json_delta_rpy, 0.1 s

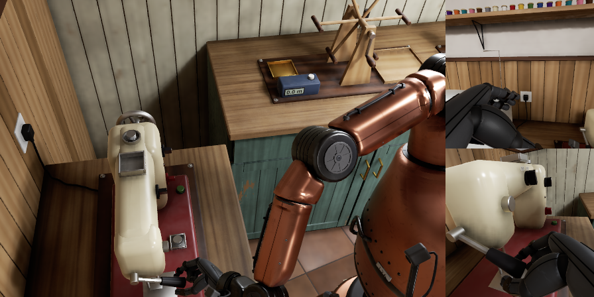R 650 -1 102, 83 0 -56, -1 -100 -1, 13, tips 13 22 104, 14 58 104, 5 36 62, -8 34 55. L 467 213 387, 53 -61 -59, -84 -49 -25, 81, tips 13 10 103, 18 -89 104, 3 -89 105, -11 -90 102. Camera 628 430 979, -11 -68 -73, -99 16 0

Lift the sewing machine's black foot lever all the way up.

{"right": {"position": {"x": 0.3, "y": -0.2, "z": -0.3}, "grip": 0.26}}
